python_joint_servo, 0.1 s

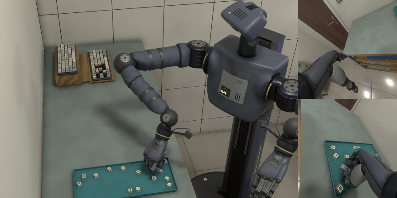R joints 92 35 -115 120 39 -66 93, 488 -83 13, 0 0 -100, 99 17 1, 9, tips 17 30 106, 18 64 108, 6 44 74, -9 40 66, -21 40 59. L joints 78 83 -57 125 76 -80 41, 460 351 223, 0 0 -100, -100 0 0, 96, tips 15 12 123, 21 -106 124, 4 -106 125, -13 -107 122, -28 -104 102. Torso joints 681. Base. Camera 1396 694 1284, -59 -54 -61, -68 74 1
right.servo_j([1.609, 0.616, -2.005, 2.100, 0.675, -1.144, 1.631])
right.gripper.move(0.009)
right.move_thumb(0.017, 0.030, 0.106)
right.move_index(0.018, 0.064, 0.108)
right.move_middle(0.006, 0.044, 0.074)
right.move_ring(-0.009, 0.040, 0.066)
right.move_little(-0.021, 0.040, 0.059)
left.servo_j([1.354, 1.454, -0.993, 2.177, 1.335, -1.393, 0.716])
left.gripper.move(0.096)
left.move_thumb(0.015, 0.012, 0.123)
left.move_index(0.021, -0.106, 0.124)
left.move_middle(0.004, -0.106, 0.125)
left.move_ring(-0.013, -0.107, 0.122)
left.move_little(-0.028, -0.104, 0.102)
torso.move(0.681)
base.move(0.000, 0.000, 0.000)

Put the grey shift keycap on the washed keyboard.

right.servo_j([1.593, 0.616, -2.010, 2.096, 0.656, -1.142, 1.637])
right.move_index(0.017, 0.063, 0.107)
right.move_middle(0.006, 0.043, 0.073)
right.move_little(-0.021, 0.040, 0.058)
